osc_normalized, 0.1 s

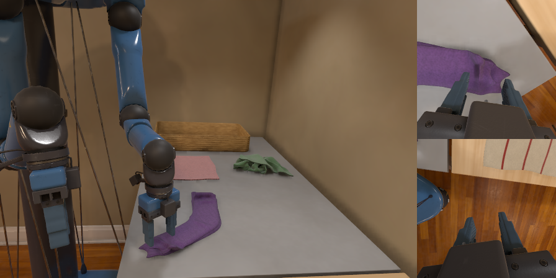R 403 -351 984, 22 -9 -97, 74 -63 23, 40. L 449 -102 846, 2 3 -100, -37 -93 -3, 56. Base. Camera 808 -650 1306, -38 88 -28, 91 42 6

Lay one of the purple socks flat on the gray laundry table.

[0.000, 0.000, 0.000, 0.000, 0.000, 0.000, 0.14, -0.014, -0.008, -0.048, 0.000, 0.000, 0.000, -0.37, 0.000, 0.000, 0.000]
